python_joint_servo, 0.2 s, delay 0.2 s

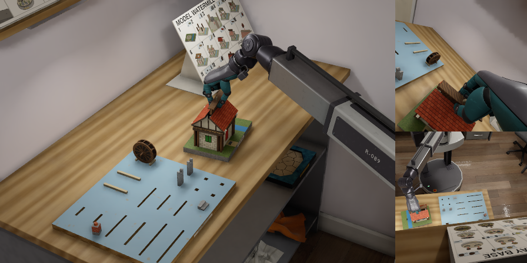R joints 42 99 209 24 -69 -39, 676 -443 1005, 3 2 -100, 100 -9 3, 6, tips 14 36 122, 23 59 122, 6 55 121, -8 29 64, -17 31 56. Torso joints 592. Base. Camera 345 1084 1954, 20 -80 -56, -97 -24 -2
arm.servo_j([0.726, 1.731, 0.209, 0.423, -1.203, -0.674])
arm.gripper.move(0.006)
arm.move_thumb(0.014, 0.036, 0.122)
arm.move_index(0.023, 0.059, 0.122)
arm.move_middle(0.006, 0.055, 0.121)
arm.move_ring(-0.008, 0.029, 0.064)
arm.move_little(-0.017, 0.031, 0.056)
torso.move(0.592)
base.move(0.000, 0.000, 0.000)

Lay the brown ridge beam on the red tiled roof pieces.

arm.gripper.move(0.010)
arm.move_thumb(0.014, 0.034, 0.121)
arm.move_index(0.023, 0.062, 0.122)
arm.move_middle(0.006, 0.058, 0.121)
arm.move_ring(-0.008, 0.029, 0.065)
arm.move_little(-0.016, 0.031, 0.056)
